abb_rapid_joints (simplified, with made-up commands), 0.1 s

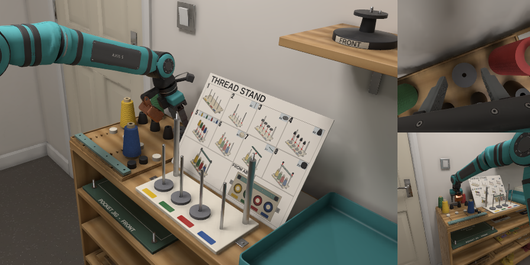R joints 10 12 98 -8 49 -161, 829 -160 57, 34 -16 -93, -42 -91 0, 62. Camera -221 -841 648, 77 44 -46, 52 -86 4
MoveAbsJ [10.1,12.2,97.6,-7.6,48.9,-161.4], v10, fine, tool0;
g_MoveTo 61.6;

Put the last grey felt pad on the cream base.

MoveAbsJ [10.0,12.3,97.9,-7.7,48.5,-161.2], v20, fine, tool0;
